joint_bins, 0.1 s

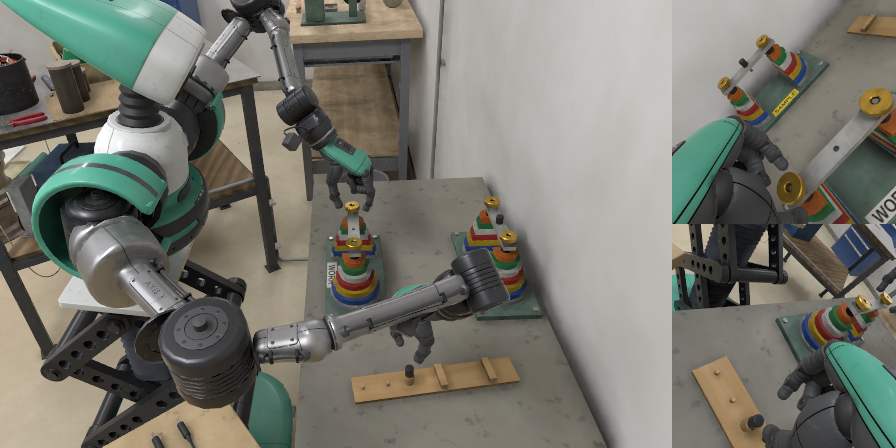R joints 91 53 -78 75 120 -101 -100, 501 -271 905, 0 0 -100, -59 81 0, 15, tips 15 26 124, 15 68 125, 6 43 74, -10 40 66, -21 39 59. L joints 151 40 -127 135 77 -54 84, 421 60 963, -1 0 -100, -97 24 1, 24, tips 15 -20 124, 15 -75 126, 6 -43 74, -10 -41 66, -22 -39 60. Torso joints 198. Base. Camera 423 -851 1531, -3 83 -56, 100 1 -5

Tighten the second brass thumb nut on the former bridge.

128 128 128 129 128 128 128 41 128 128 128 128 128 128 128 128 128 128 128 128 128 128 128 124 112 135 120 139 103 167 59 128 127 128 128 132 128 128 128 128 128 128 128 128 128 128 128 128 128 128
